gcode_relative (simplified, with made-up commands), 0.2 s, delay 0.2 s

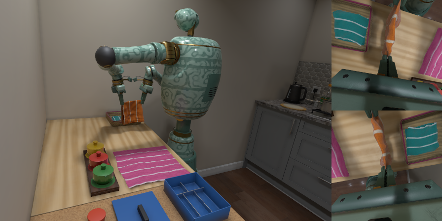R 250 152 202, 10 19 -98, 89 -45 1, 3. L 310 276 201, -10 -19 -98, -89 45 0, 2. Base. Camera -599 1127 537, 53 -80 -28, -81 -58 10

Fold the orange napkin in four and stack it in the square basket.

T1 G91 G1 X0.0 Y0.0 Z0.0 A0.0 B0.0 C0.0 S5.0
T2 G91 G1 X0.0 Y0.0 Z0.0 A0.0 B0.0 C0.0 S0.0
